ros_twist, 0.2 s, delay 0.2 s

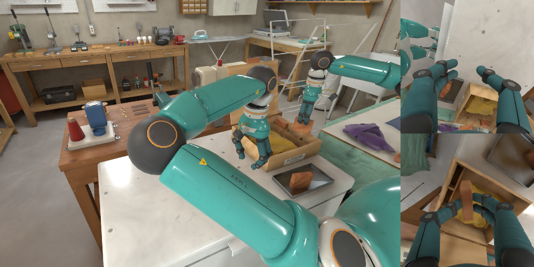R 516 -212 1012, -1 0 -100, -50 87 0, 14, tips 0 -16 145, 12 15 147, -12 16 146. L 383 160 1030, 0 -1 -100, 95 30 -1, 34, tips 0 26 146, 12 -25 146, -12 -25 147. Base. Camera -3 492 1424, 77 -35 -53, -42 -91 0

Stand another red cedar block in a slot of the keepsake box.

right_twist: {linear: {x: 0.068, y: -0.047, z: -0.009}, angular: {x: 0.02, y: -0.01, z: -0.51}}
right_gripper: {position: 0.000}
right_thumb: {thumb_x: 0.000, thumb_y: 0.000, thumb_z: 0.000}
right_index: {index_x: 0.000, index_y: 0.000, index_z: 0.000}
right_middle: {middle_x: 0.000, middle_y: 0.000, middle_z: 0.000}
left_twist: {linear: {x: 0.000, y: 0.000, z: 0.000}, angular: {x: 0.00, y: 0.00, z: 0.00}}
left_gripper: {position: 0.034}
left_thumb: {thumb_x: 0.000, thumb_y: 0.000, thumb_z: 0.000}
left_index: {index_x: 0.000, index_y: 0.000, index_z: 0.000}
left_middle: {middle_x: 0.000, middle_y: 0.000, middle_z: 0.000}
cmd_vel: {linear: {x: 0.000, y: 0.000}, angular: {z: 0.00}}
